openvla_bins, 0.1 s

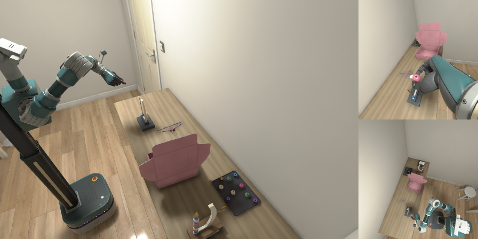R -371 -249 1272, 65 31 69, 46 56 -68, 9, tips 16 30 124, 16 63 125, 7 45 63, -10 43 56, -22 42 51. Base. Camera 1000, -4 -76 -65

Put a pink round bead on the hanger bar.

132 139 140 128 128 128 0 128 128 128 128 128 128 128 128 128 128 128 128 128 128 128 128 128 128
